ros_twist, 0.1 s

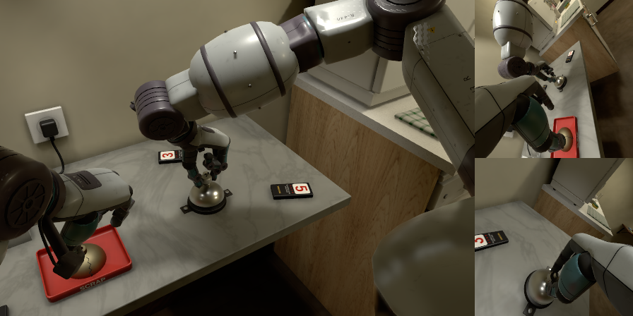R 740 -310 76, 2 0 -100, -21 -98 -1, 9, tips 22 37 153, 24 77 155, 9 55 78. L 671 7 187, 32 -1 -95, -15 99 -6, 38, tips 22 -18 153, 22 -99 155, 8 -54 93. Camera 243 200 640, 51 -64 -58, -77 -64 2

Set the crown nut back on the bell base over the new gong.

right_twist: {linear: {x: 0.000, y: -0.005, z: 0.013}, angular: {x: 0.05, y: 0.01, z: -0.14}}
right_gripper: {position: 0.000}
right_thumb: {thumb_x: 0.000, thumb_y: 0.000, thumb_z: 0.000}
right_index: {index_x: 0.000, index_y: 0.000, index_z: 0.000}
right_middle: {middle_x: 0.000, middle_y: 0.000, middle_z: 0.000}
left_twist: {linear: {x: 0.000, y: 0.000, z: 0.000}, angular: {x: 0.00, y: 0.00, z: 0.00}}
left_gripper: {position: 0.038}
left_thumb: {thumb_x: 0.000, thumb_y: 0.000, thumb_z: 0.000}
left_index: {index_x: 0.000, index_y: 0.000, index_z: 0.000}
left_middle: {middle_x: 0.000, middle_y: 0.000, middle_z: 0.000}
